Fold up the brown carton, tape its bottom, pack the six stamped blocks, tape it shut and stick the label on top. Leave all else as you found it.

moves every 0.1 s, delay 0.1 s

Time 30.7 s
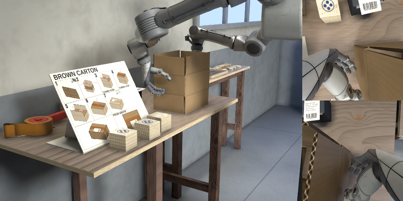C513 R562579752522560423454576546047t513519634i527581636m506584635r489586631e634534726 L519580686588546505547413486050t513483634i527418635m506415635r489415631e505507594

Li498498500
Rt500499500
R500497499t500498500i500502500m500501500r500501500 L500499499500500501500t500498500i500502500m500501500r500502500
R501487499t499495500i500505500m500505500r500504500 L500495498501501504500t501495500i500504500m500505500r500505500e498494500
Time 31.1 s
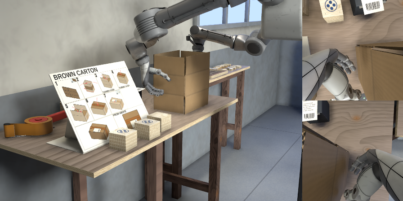C513 R563579754521560423454576546051t513518634i525584635m506584635r489586631e635534726 L518580685588546505547413486051t513483634i525416635m506415635r489415631e504507593

R501475499t499492500i500508500m500508500r500508500e502490509 L501490498503502507500i500504500r500505500e495490496
R501461499t498490500i500510500m500510500r500510500e508481519 L502485498505503511500t501496500i500504500m500505500r500505500
R501450499t498489500i500511500m500511500r500511500e512473527 L503482497507504515500t501496500i500504500m500505500r500505500
R501444499t498489500i500511500m500511500r500510500e513465531 L503479498508505517500i500504500m500505500r500505500
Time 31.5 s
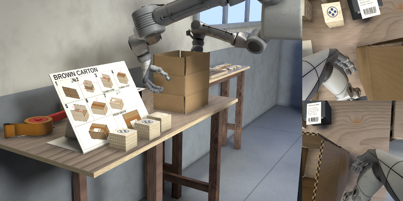C513 R563570753521560423454575547067t512510634i525593636m506592635r489593631e637531730 L517577685584555505555418481042t514479634i525420635m506421635r489420631e502503590

R501443499t498489500i500510500m500511500r500510500e511460531 L503479498507505516500t501497500i500504500m500505500r500505500
R500444499500498502500t498489500m500511500r500510500e510457529 L502479498507505516500t501496500i500504500m500505500r500505500
R499447498500494505500t499491499i500505500m500509500r500509500e509456525 L503480497507505516500i500504500m500505500r500505500
R498456497501490507500m500506500r500506500e507462519 L503480497507505516500t501496500i500504500m500505500r500505500
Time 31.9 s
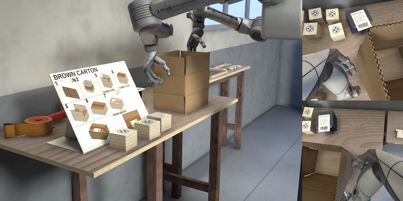C513 R563547753522561424453575547095t509495634i525606636m506607635r489607632e644516743 L518569684568574506571437469032t514475634i525426635m506427635r489426631e499497584

R497466496502488510500i500504500e504471514 L503480496507504516500t501496500i500504500m500505500r500505500
R497477495502486511500i500504499e504480509 L504481497507505515500i500504500m500505500r500505500
R497484495502485511500e501488504 L503481497507505516500t501496500i500504500m500505500r500505500
R497491495503486511500 L503481497507505516500t501496500i500504500m500505500r500505500
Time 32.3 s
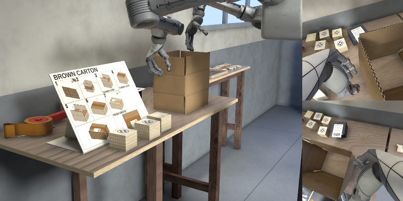C513 R562533752526566430436566539104t509490633i525611635m506613636r489613632e647503749 L518561684549587510581459458022t515470634i525431635m506433635r489433631e497494580

R497494495503486511500 L503481497508505516500i500504500m500505500r500505500
R497496494503485511500 L503482497507505516500t501496500i500504500m500505500r500505500
R497497494503485511500 L503483497507504515500t501496500i500504500m500505500r500505500
R497498494503486511500 L502486497506504513500i500504500m500505500r500505500
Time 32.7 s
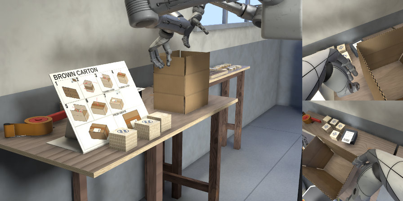C513 R560530751530574439419553525104t509490633i525613635m506613636r489613632e648502749 L518553683527595517585485449012t516466634i525436635m506440635r489439631e497493577

R497498495503485511500 L502490497504503509500t501496500i500505500m500504500r500504500
R497498495503485511500 L501495498502501505500t501496500i500505500
R498498495503485511500 Li500505500
R498498494503486511500 Lt501496501i500504500
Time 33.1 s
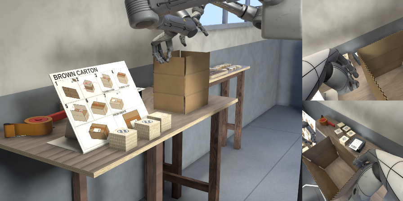C513 R559530749529581450408538508104t509490633i525613635m506613636r489613632e649504749 L518549683514596522584501445001t517461634i525441635m506445635r489445632e497494575

R498498494502486511500 L501500499
R498499494502485511500 Lt501496500
R498499494503485511500 Lt500496498i499503499m500501499
R498498494503485511500 Lt501487495i498507497m500503498
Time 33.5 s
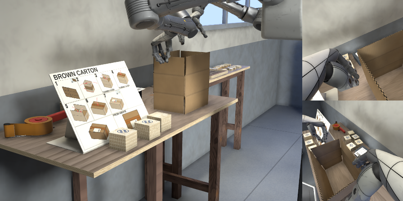C513 R558530748525587459403522488104t509490633i525613635m506613636r489613632e649506748 L518549683514596522584501445000t517457635i525445636m506445635r489445631e497494575

R498498494503485511500 Lt502477490i497513494m500506496
R498499495503486511500 Lt501485494i498509496m500504498
R498499495503486511500 Lt500495498i499504498m500501500
R499499495503485511500 Lt500500499i499502500m500500501
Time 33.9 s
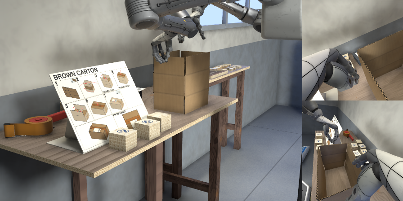C513 R556530746518593468406507467104t509490633i525613635m506613636r489613632e649508747 L518549683514596522584501445000t518453633i526445635m507447634r489445631e497494575

R499499494503485511500 Lt500499500i499502500
R498499495503486511500 Li499502499
R498499495503485511500
R499500495503485511500
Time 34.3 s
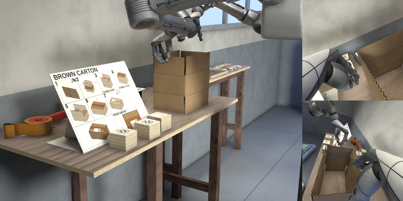C513 R555530745509596475415494448104t509490633i525613635m506613636r489613632e649510746 L518549683514596522584501445000t517456634i525445636m507447635r489445631e497494575

R499501494503485510500
R499502495503486510500
R498505495503486511500
R499513495503486510500
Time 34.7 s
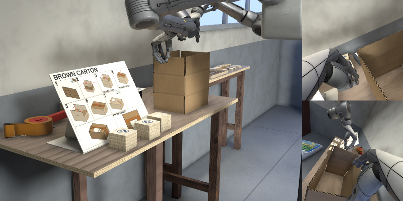C513 R553531743498598480430485430104t509490633i525613635m506613636r489613632e648512745 L518549683514596522584501445000t518455634i525444635m507446635r489445631e497494575

R499520496503488508500
R500524497501493505500
R500523498501497503500
R501514499
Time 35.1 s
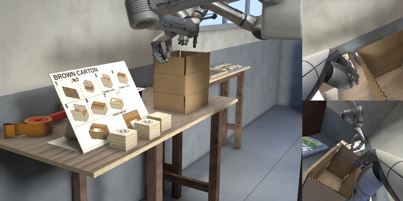C513 R552539742489598482445479419104t509490633i525613635m506613636r489613632e647516743 L518549683514596522584501445000t518455634i525444635m507446635r489445631e497494575

R501503499500500500500
hold
hold
R497510496 L501505505500501500500e501501507
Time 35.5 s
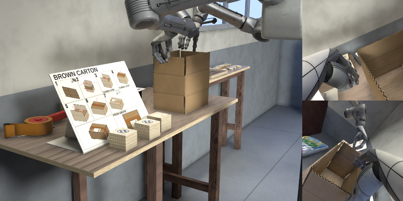C513 R552543742488598482446479418104t509490633i525613635m506613636r489613632e647518742 L518549683514596522584501445000t518455634i525444635m507446635r489445631e497494575

R494519492500501500500 L503510511500502500500t500497499i499503499e502503513
R490514487 L507507515t500497499
R488504482 L511501517499500501500t500497499
R488499479 L514499519498500502500t500497499
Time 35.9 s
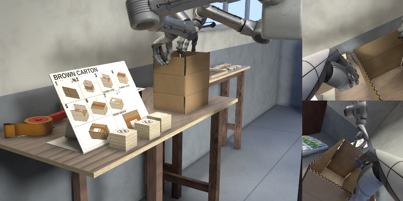C513 R550548739489598482445479419104t509490633i525613635m506613636r489613632e646521740 L519552687514597522583500444000t518455634i525444636m507446635r489445631e497496579

R488500478 L515500519497500502500t500497499
R487505478 L516505519496500503500
R486510478t501507502 L516510519496500503500e510504533
R488516481501500500500t501510504 L512517515496500503500t501497499e510506527
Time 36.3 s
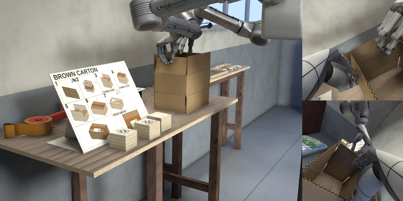C513 R544549731489598483445479419104t508482630i525613635m506613636r489613632e642523738 L524553695511598517583500444000t517456634i524445635m507447635r489445631e500497592

R490521484503500499500t502512504 L508522509496500503500e509508519
R492526486508500495500t502513504 L504523503496500503500i500501500e508510513
R494530489512500492500t502512504 L501519499496500503500
R496527493510500493500 L499504497497500502500t501497499
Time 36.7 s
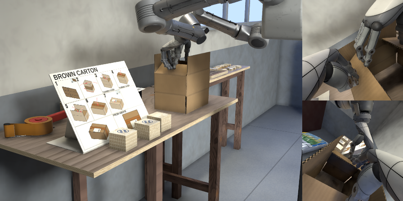C513 R540558725492599489444486418104t508487632i525613635m506613635r489613632e638526734 L528560700507599512583501444000t517456634i525446635m507447635r489445631e504499601

R498521495507500495500t501509503 L499485497497500502500
R500513497 L502464498497500502500i500502499
R501506498 L506453496496500503500e495469510
Rt501505501 L514454488496500503500e496469510
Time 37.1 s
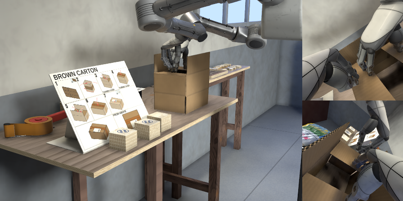C513 R539566724500600500444500417104t509492634i525613635m507612635r489613632e636527733 L528556699504600507583500444000t518456634i525445636m507447635r489445631e503496603

Rt501504501 L524462479496500503500e497476507
Rt500503501 L531477473496500502500
Rt500503501 L533491473497500501500
Rt500502500 L526503480
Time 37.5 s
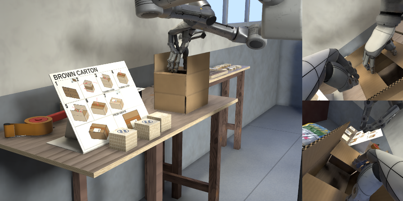C513 R539566724500600500444500417104t509493634i525613635m506612635r489613632e636527733 L536540692500600503583501444000t518456634i525445635m507447635r489445631e502487606

L515510488498500500500
Rt500501500 L506510494
L502508498
Rt500501500m501501500 L498505501t500497499i499503499
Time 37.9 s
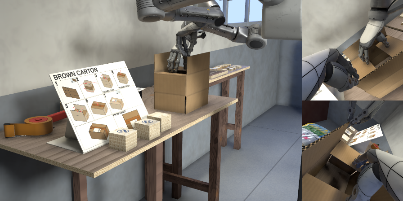C513 R539566723500600500444500417104t509492633i525613635m506612635r489613632e636527732 L544543686500600501583501444000t518456634i525445635m507447635r489445631e503490607

L495505503t501487496i498509497m500503499
Rt500501500 L491508505t502477491i496514494m499506497e499499498
Rt500501500m501502499 L488511508t505474487i496516492m499508495
L486515509t504479490i496516493m499508496r500504500
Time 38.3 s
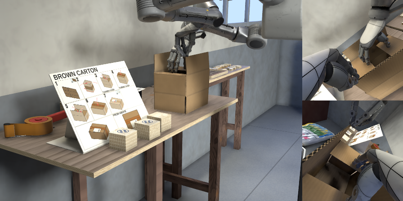C513 R539566723500600500444500417104t509491633i525613635m507612635r489613632e635527732 L542543687500600501583501444000t518452633i526445636m507446635r489445631e503490607

Rm500502500 L486519509t502479490
Rt500503501 L487523509t502479490i492512495
L489525508t502478490i492513494m500509496
Rt501504501 L492524507t501484493i493513495m500508497
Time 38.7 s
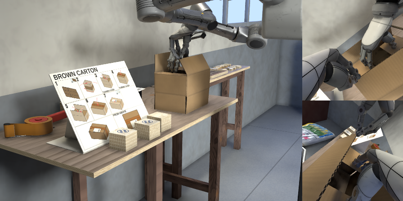C513 R539566723500600500444500417104t509490633i525613635m507614635r489613632e635527732 L535548692500600500583500444000t519450632i528446635m506445635r489448632e503491606

R501499500 L494522505t500490496i496513495m500507497
R501490500 L498515502t500495498i498511496m499505498e502507500
R501479500m499499501 Lt499499499i499507497m500503498e500502499
R504466499t500501500m498499501 Lt500497499i498507498m500504498
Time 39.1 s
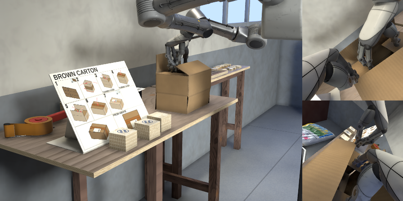C513 R539565723500600500444500417104t509493633i525613635m507614635r489613632e636526733 L531555694500600500583500444000t518451633i526445636m506446636r489449631e504494606

R509458497t499497500m499499500 Lt500496499m500503499
R521465495t499496499 Lt500496499
R535480492 Lt500496499
R545494490m501500500 Lt500496499
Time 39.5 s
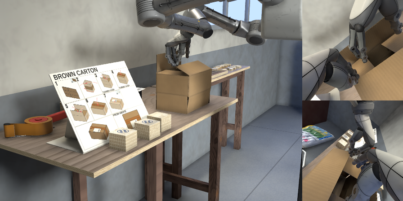C513 R543550722500600500444500417104t509490633i525613635m506613635r489613632e639522737 L531555694500600500583500444000t518453633i526445636m506447636r489449631e504494606

R547504489 Lt500496499
R537516491 Lt500496499
R523524495499500500500 Lt500496499
R509522499 Lt500496499
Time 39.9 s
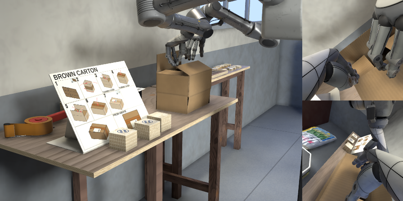C513 R561551719499600500444500417104t509490632i525613635m507613635r489613632e655526738 L532555694500600500583500444000t518452633i526445636m506447636r489449631e504494606

R501515500 Lt500496499
R499507499
R500502499
Lt500496498
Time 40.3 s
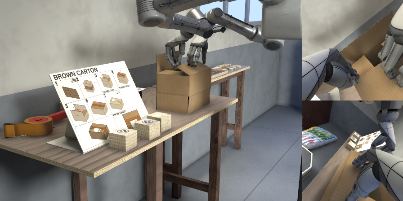C513 R563558719499600499444499417104t509490633i525613635m507613635r489613632e659529736 L532555694500600500583500444000t518452634i526444636m506447636r489449631e504494606

Lt500496498
R500500499500499500500 L501500499t500497499
R501503502500497500500 L498492500t499503500i499500500m500496500r500493501
R502506504500496499500 L494481503t497515501i500488501m500487501r500484501
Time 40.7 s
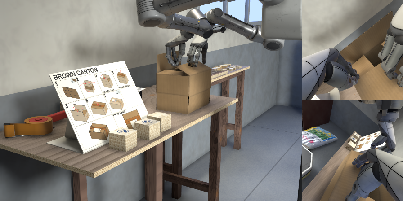C513 R563558719498600499445498417104t509490633i525613635m507613635r489613631e659529736 L532555694500600500583500444000t518453633i526444636m506447636r489449632e504494606

R500510505500497499500 L487471511t497518501i500479500m500477501r500474500
R497513504 L479468520501499501500t497520501i500480499m500484500r500480499e498477508
R496513503r499495501 L472474528501498501500t498513500i499487499m500488499r500489499e501478513
R497511502r499496501 L469485532501497501500m500494499r500496500
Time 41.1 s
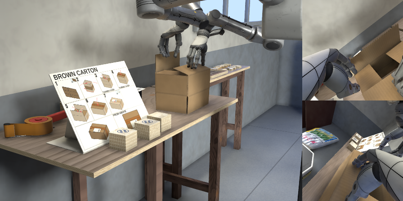C513 R562562721498600498448497415104t509490633i525613635m507614635r489614631e658529736 L525544701499600501583501445031t515473635i525424636m506427636r489423632e503487607

R499510501m499499501r500499500 L475499527
R500509500m499498501r500501500 L483511519501498501500r500499500
L491516508
L498515501
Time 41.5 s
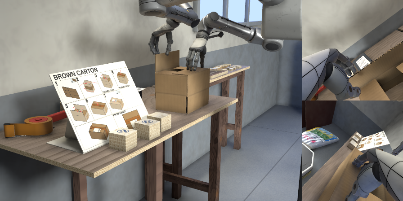C513 R561564722498600498448497415104t509490633i525613635m507614635r488613631e657530736 L515545711499600501585501448040t514477634i524421636m506421635r489421632e505485613

Rm499497501 L506510495
Rt500497499 L512503491
Rt499495498 L517501488e499501498
Rt499494498m498496502 L519503487
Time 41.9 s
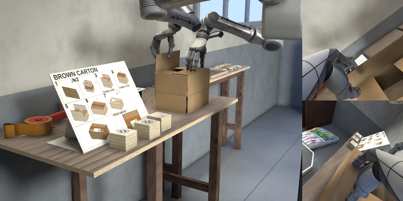C513 R561564722498600498448497415104t509489632i525613635m507614635r488613631e657530736 L518548709498600502585502448041t514477634i525421636m506420635r489421631e506489613

L522507486i500502499
L524512485
L523518485m500504500
Rt500504502m496495502 L520522487i500504499r500502500
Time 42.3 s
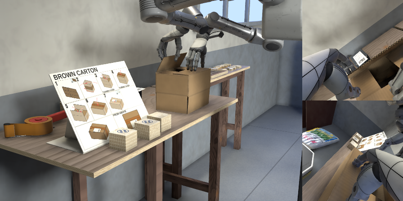C513 R562564721498600497448497414104t508484631i525613635m508614635r488613631e657530736 L527551704497600502585503448043t514478634i525419635m506419636r489420631e506491612

Rt501505502 L516526489i500504499m500505499r500501500e505515500
Rt501506502 L512527492i500503500e505514500
Rt501506501m496494501 L506524495i500500501
Rt501505501 L503519498m500506500
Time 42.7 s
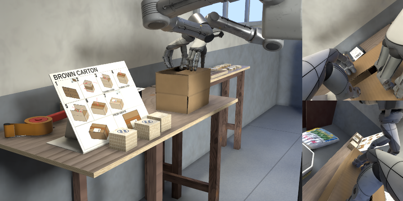C513 R562564722498600497449497414104t508487632i525613635m507614635r488613631e657530736 L532560701497600502585503448040t514478634i525423635m507419635r489421631e508497612

Rt501505501 L502512501i500499500
Rt501505502m498493502 L502507504m500499500
L502506504
L502506502m500497500
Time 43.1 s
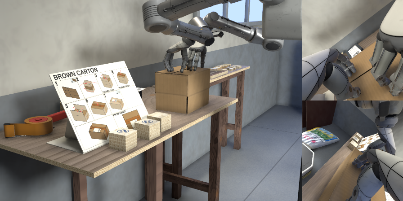C513 R561564721498600498448497414104t509490633i525613635m505613635r488613631e657530736 L533563701498600502585503448039t514478634i524422635m506424635r489421631e509500612

R500505500m500494501 Lt500499500m500497501
Li501499501
hold
Rm501494501
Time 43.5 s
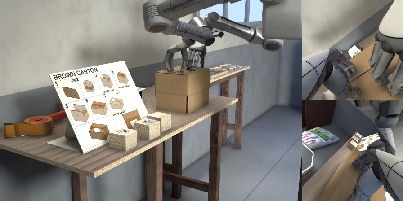C513 R561564721498600498448497415104t509491633i525613635m505613635r488613631e657530736 L533563701498600502585502448039t514477634i525421635m506422635r489421631e509500612

hold
Rt501504501
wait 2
Rm501494502
hold
Rt501505501
Li501500499
Rm501494501
Lt500500501
Li499500501
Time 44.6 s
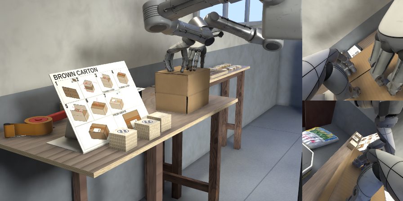C513 R561564721498600498447497415104t509491633i525613635m506613635r488613631e657530736 L533563701498600501585502448039t514477634i526422635m506421635r489421631e509500612

Rt500503500m501493501 Lt500500501m501498501
Li499500500
hold
hold
Lt500501500m500499500
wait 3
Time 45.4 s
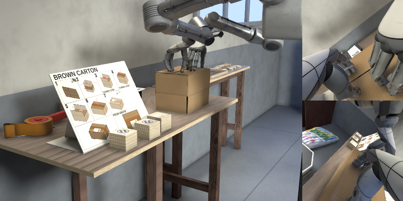C513 R561564721498600498447498415104t509492633i525613635m507613635r488613631e657530736 L533563702498600501585502447040t514477634i525422635m507421635r489421631e509499613

hold
Lt500500499
Rm501492502 Li500500501
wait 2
Lt500495500i500502499m500502500
Lt500491499i500504499m500503499
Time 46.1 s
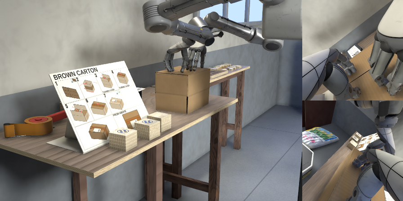C513 R561564721498600498447497415104t509492633i525613635m507613635r488613631e657530736 L533563702498600502585502447041t514478633i525422636m507420635r489421631e509500612

Lt500492499
Lt500493500i500502500
Lt500496500i500501500
Lt500498500i500499500
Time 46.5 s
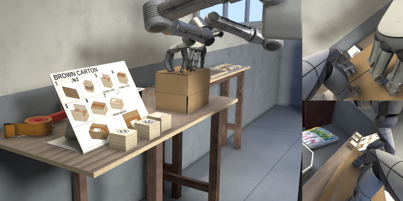C513 R561564721498600498447497415104t509492633i525613635m507613635r488613631e657530736 L533563702498600502585502448035t515474634i525424635m507423634r489421631e509500612

Lt500499500m500499501
Lt499500500
Rm500492501 Li500499500
Lt500501500
Li500498500
hold
Lt500501501i500498501
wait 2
Lt500502500
hold
Rm500491501
hold
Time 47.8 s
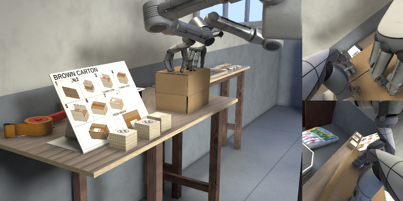C513 R561564721498600498448498415104t509492633i525613635m506613635r488613631e657530736 L533563702498600502585502448036t514475633i524423635m507423635r489421631e509500613

hold
hold
hold
Rm501492502
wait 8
Rm500493501
hold
hold
hold
hold
Rm500493502
hold
hold
hold
hold
Rm500494501
hold
R502501500
R503494500
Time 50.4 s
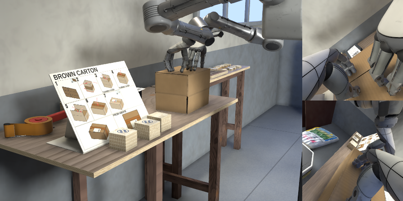C513 R561564721498600498448497415104t509493633i525613635m506612635r488613631e657530736 L533563702498600502585502448036t514475633i524423635m507423635r489421631e509500612

R504481500 L500501499
R505468501t499497500m500501500 L501494499
R507460501t499496500m500505499 L501482499
R507458500m500505499 L501469499e495481503
